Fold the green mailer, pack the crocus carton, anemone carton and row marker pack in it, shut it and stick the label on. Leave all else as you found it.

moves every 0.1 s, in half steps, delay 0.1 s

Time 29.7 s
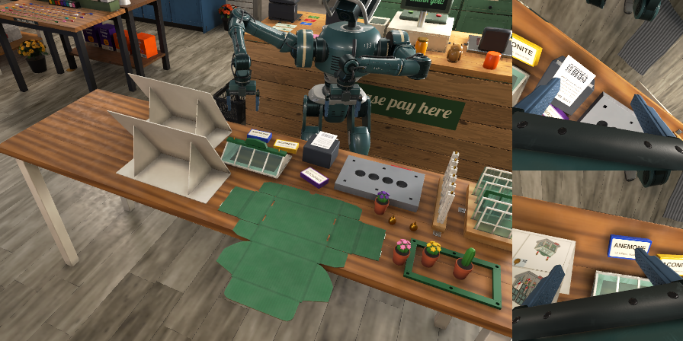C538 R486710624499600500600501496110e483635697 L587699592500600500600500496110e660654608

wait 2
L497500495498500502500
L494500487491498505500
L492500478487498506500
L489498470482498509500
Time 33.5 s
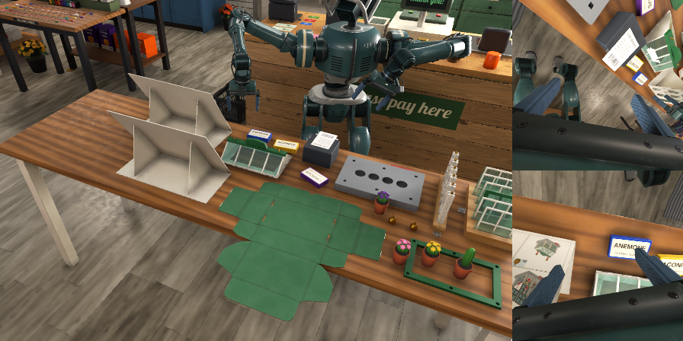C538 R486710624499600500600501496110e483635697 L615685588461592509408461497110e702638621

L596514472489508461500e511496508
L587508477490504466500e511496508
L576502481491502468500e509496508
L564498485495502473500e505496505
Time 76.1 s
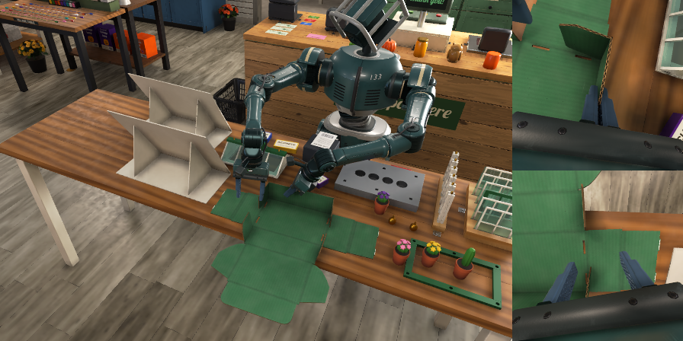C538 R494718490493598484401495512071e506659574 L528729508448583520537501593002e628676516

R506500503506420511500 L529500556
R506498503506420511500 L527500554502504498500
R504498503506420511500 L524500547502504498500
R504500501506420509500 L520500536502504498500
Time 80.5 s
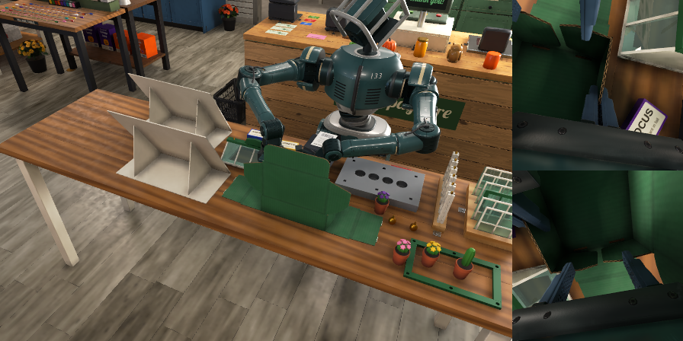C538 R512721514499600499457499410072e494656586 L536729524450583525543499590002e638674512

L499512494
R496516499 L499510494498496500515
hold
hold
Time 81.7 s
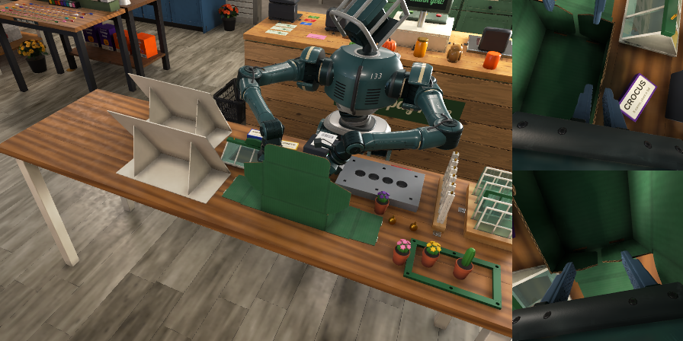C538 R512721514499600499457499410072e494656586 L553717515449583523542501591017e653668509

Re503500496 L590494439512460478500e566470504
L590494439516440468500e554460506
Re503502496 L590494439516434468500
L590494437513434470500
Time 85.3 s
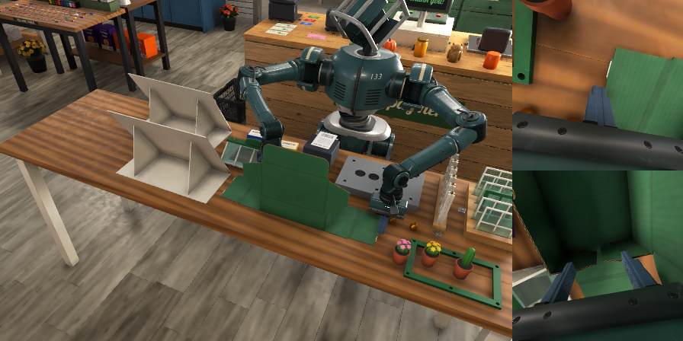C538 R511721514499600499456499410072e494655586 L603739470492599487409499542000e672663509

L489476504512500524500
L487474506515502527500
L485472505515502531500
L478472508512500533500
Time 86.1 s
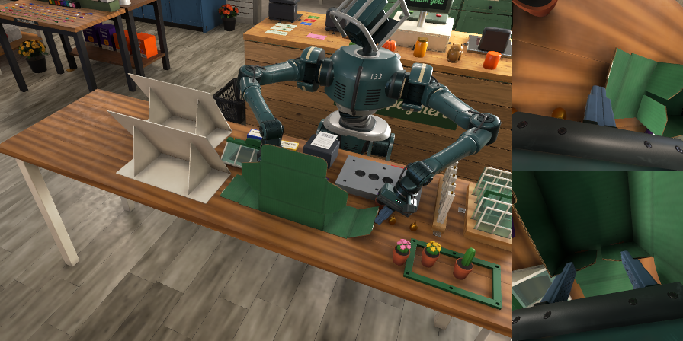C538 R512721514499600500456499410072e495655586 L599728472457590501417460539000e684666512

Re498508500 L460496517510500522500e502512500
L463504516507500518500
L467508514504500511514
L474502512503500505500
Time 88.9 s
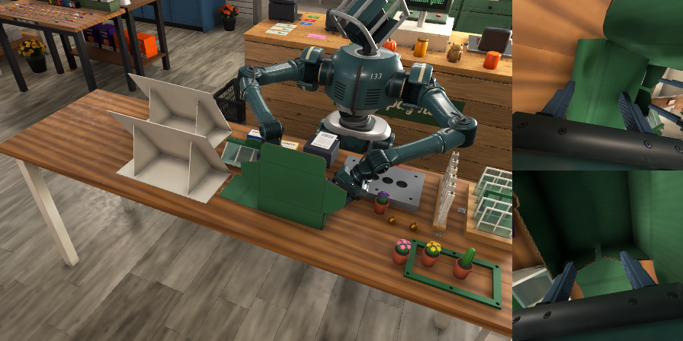C538 R512721514499600500456499410069e495656586 L561721490441580508426442535068e664666509

L478508508476494475500
L491516503475494471500
L491524505473496471500
L491534505471496468500
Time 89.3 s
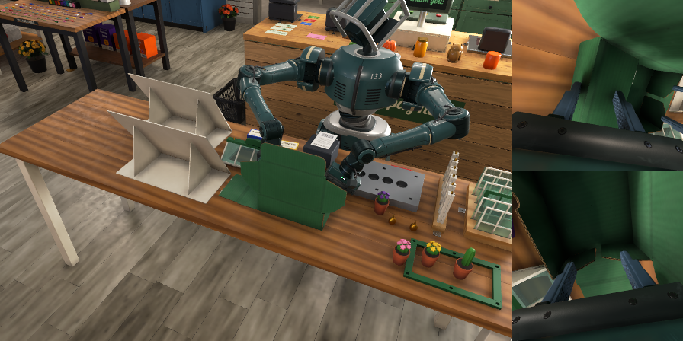C538 R512721514499600500456499410069e495656586 L558723491458590489415465539051e651655510

L493542505471496468500
L495544503473498469485
L505538497477500468500
L516528491483500471490
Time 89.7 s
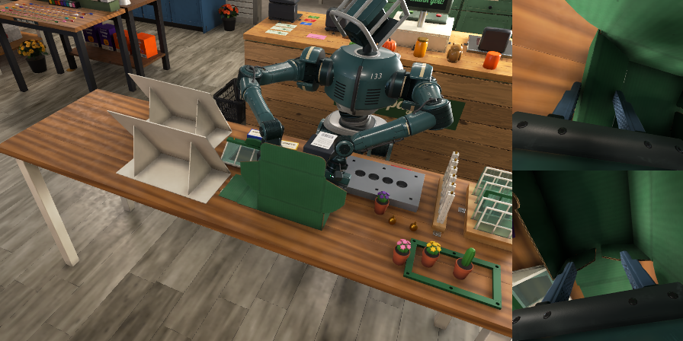C538 R512721514499600500456499410069e495656586 L558730491482593468409496541046e637651513

L516518493493502482490
L513514494499500492490
L512506492503500505473e519496495
L509504494508500514490
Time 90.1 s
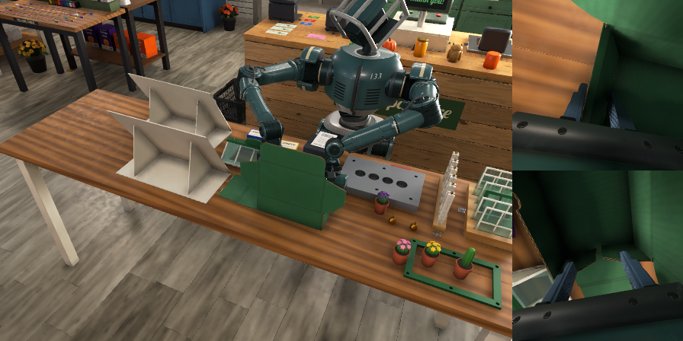C538 R512721514499600499456499410069e495656586 L561732490491592463410509542031e634652514

L507506495509498518490
L502506498509498516493
L505504497502498502486
L505504497496498489500
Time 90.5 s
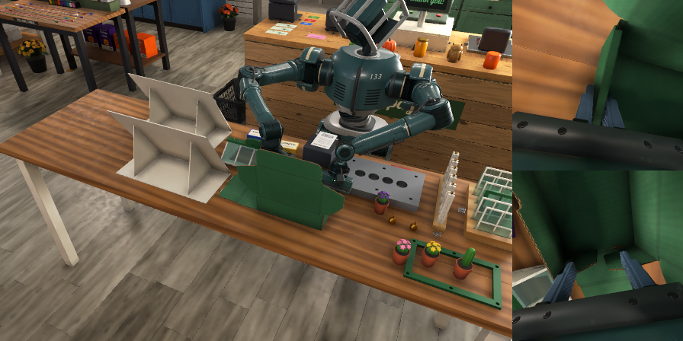C538 R512721514500600500456500410069e495656586 L562732489479592469410493542012e643652512

L503504496496498489500
hold
hold
L502502498500498498500
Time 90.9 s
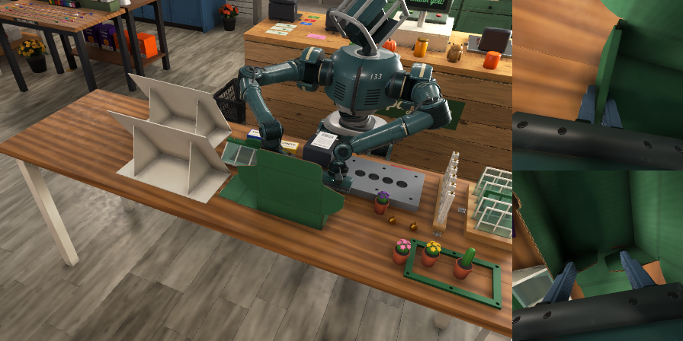C538 R512721514500600500456500410069e495656586 L562732489483592466409499542009e640651512

L502504498500498498508
L500512498
L500522498
L500532498500498498508
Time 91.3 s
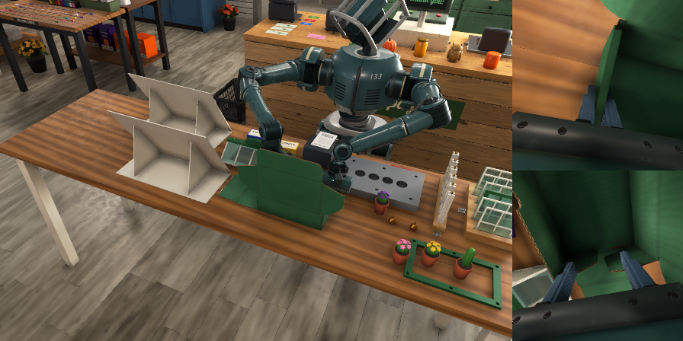C538 R512721514500600500456500410069e495656586 L562732489484592466409500542009e640651512

L502540498502498498508
L502540498
L500534498
L500534498
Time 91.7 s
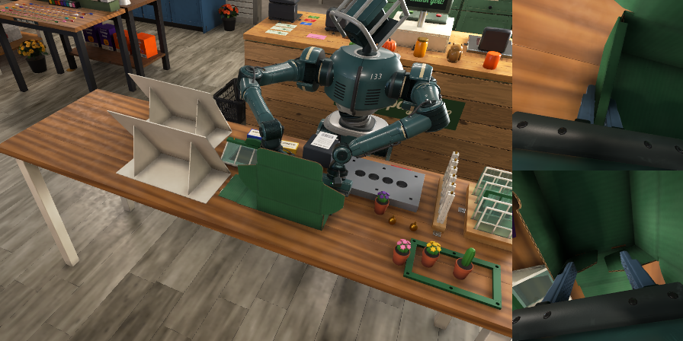C538 R512721514500600500456500410069e495656586 L562736489484593467409499542010e639654512

L501536496498498500508
L501536496
hold
hold
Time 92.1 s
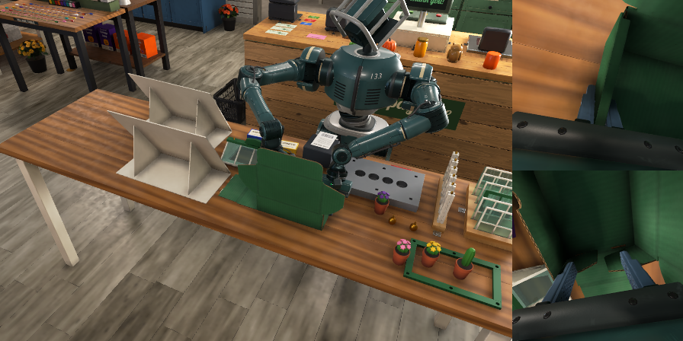C538 R512721514499600500457500410069e495656586 L562737490485594468409499542010e639655512

hold
hold
hold
hold
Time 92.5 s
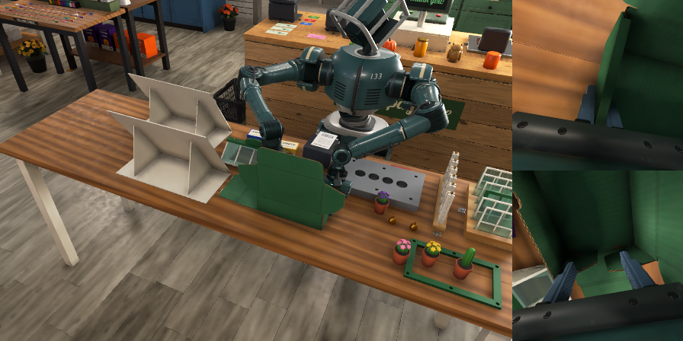C538 R512721514499600500457500410069e495656586 L563737490485594469409500542010e639655512

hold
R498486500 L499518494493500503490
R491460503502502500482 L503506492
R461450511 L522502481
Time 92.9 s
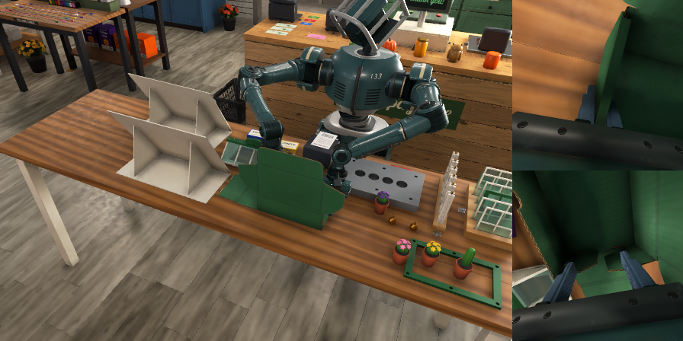C538 R512719514500600501456500410069e495654586 L563737490485594469409499542009e639655512

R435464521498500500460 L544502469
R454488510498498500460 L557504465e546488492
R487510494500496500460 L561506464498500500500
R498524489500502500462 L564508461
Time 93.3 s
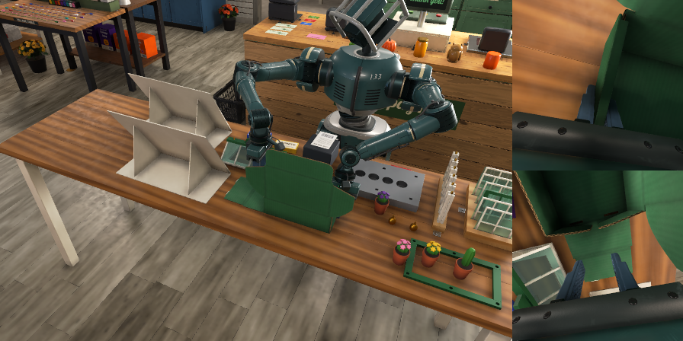C538 R502713517500600500457500410033e492653590 L571736484484593467409500542011e649652510

R489528494500514500500 L564508461
R477528504496538501500 L557508467
R472526509491560503500e484502523 L543508473
R469526513491570503500e483498527 L527512483
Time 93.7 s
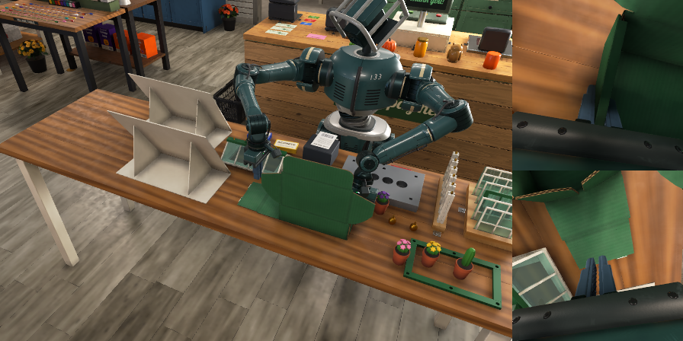C538 R499718517499600498440497420000e490655592 L583736477484593467409499541009e659652510

R472526511492572501500 L512516492
R476530510490570500500 L505518497
R480532509488570498500
R485534505489572496500
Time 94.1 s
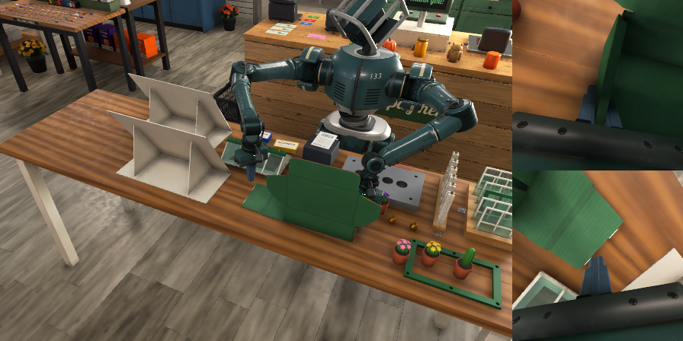C538 R494723519496600492411493455000e488656596 L585736476484593467409499541009e659652510

R489532504489572496500
R493530503489570496500
R496530501487568494500
R498528500489562494500e497504508
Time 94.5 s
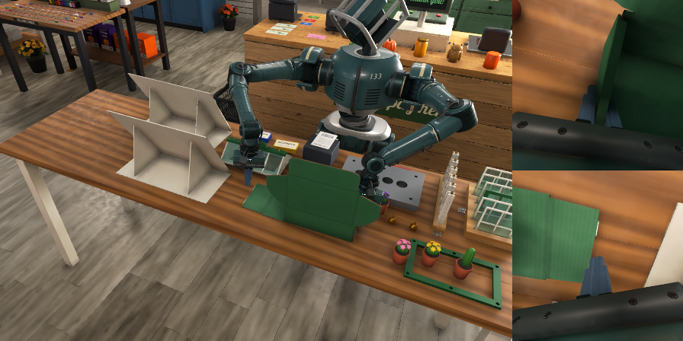C538 R491730520493599485400494507000e485658600 L585736476485593467409499541009e659652510

R498526498491550494500e500500502
R501522496494528497500e500504498
R500522498
R502522498
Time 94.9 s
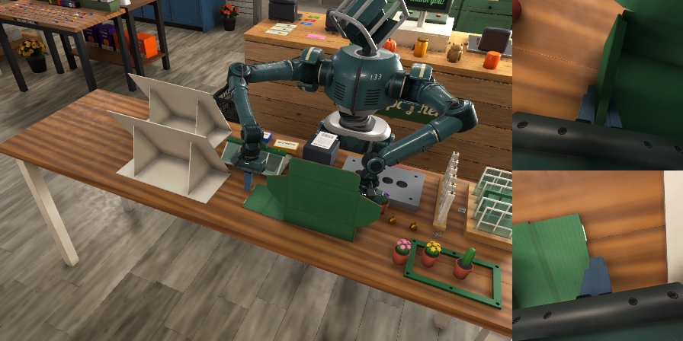C538 R491735520490598481409499542000e485659601 L585736476485593467409499541009e660652510

R502522498
R502516498
hold
hold
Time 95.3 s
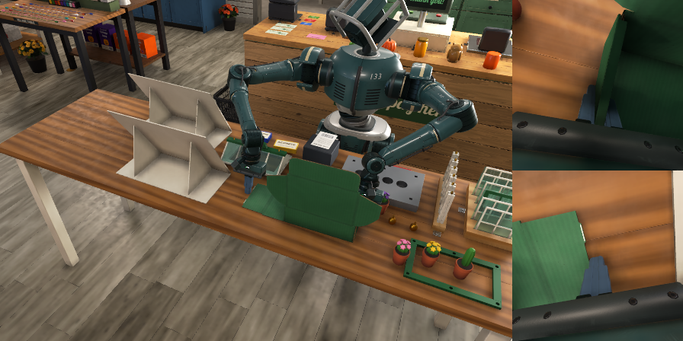C538 R491739520490598481409499542000e485661600 L585736476485593467409499541009e660652510

R500502488500498498500
R504502478500496498500
R508500479
R510498488
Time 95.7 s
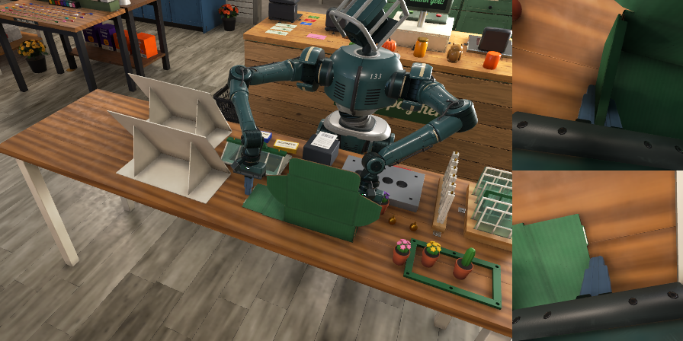C538 R491739519491598481409500541000e486662599 L585736476485593467409499541009e660652510

R512494490497500495500
R514488492495500491500
R514480492493498482500
R514474492488498476500
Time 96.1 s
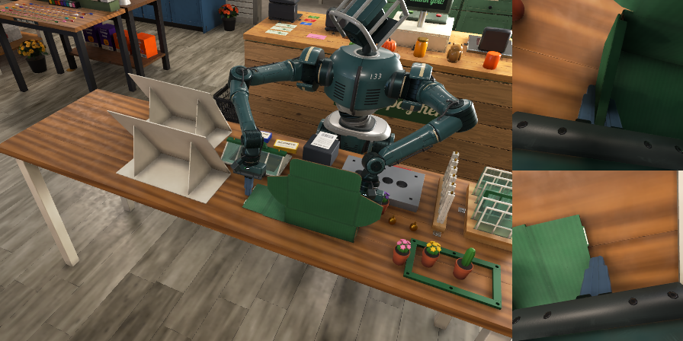C538 R492738517492598480409501541000e486662599 L586736476485593467409500541009e660652510

R516472491487500469500
R518472491488500467500
R522472488488498467500
R527472486488498467500
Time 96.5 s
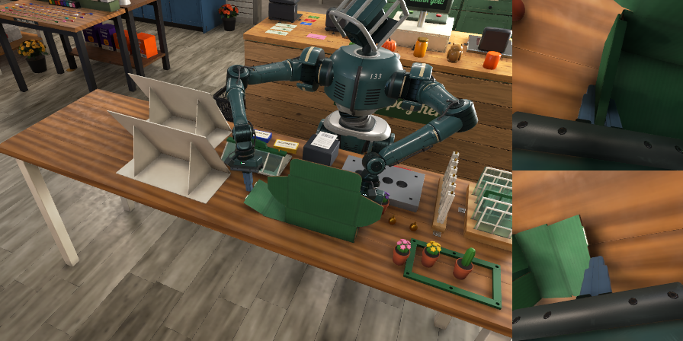C538 R493732517511595472411522540000e483663605 L586736476486593467409500541009e660652510

R531474485489498470500
R535480484489498470500
R536488482491500472500
R536496482492500476500
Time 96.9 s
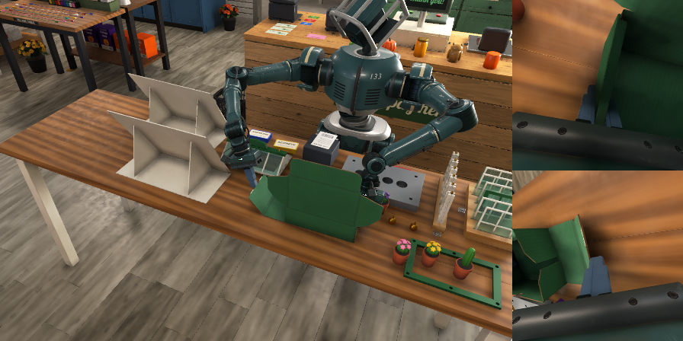C538 R499726514532588465418544536000e482666607 L586736476485593467409500541009e660652510

R536504482495498483500
R531508483496498489514
R529502487497500493500
R526492488499498496528
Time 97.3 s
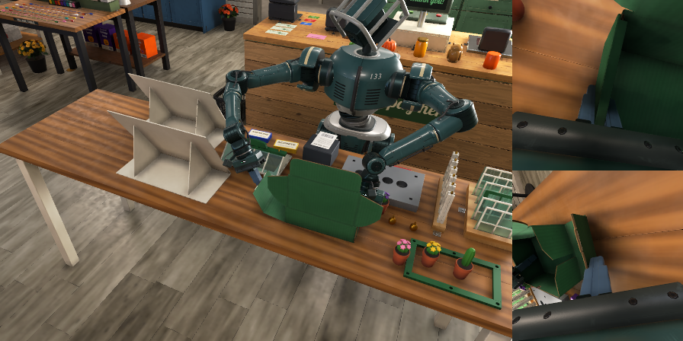C538 R505726511543582461424556534001e482669606 L586736476486593467409500541009e660652510

R516486493
R514482492500500500523
R516482491
R516482491500500500519
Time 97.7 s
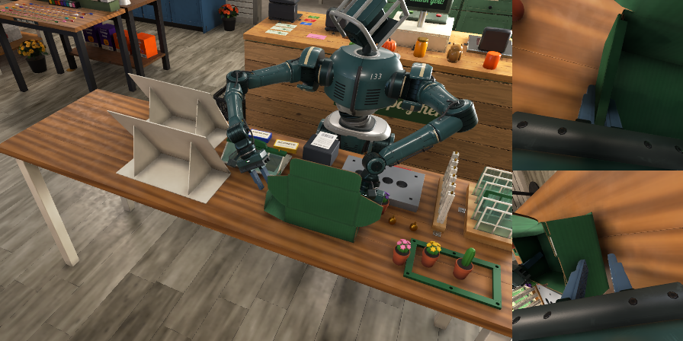C538 R510723510544581461425557533041e483668605 L586736476485593467409500541009e660652510

R518486491
R520488489500500500519
R525492486
R529494485500500500511
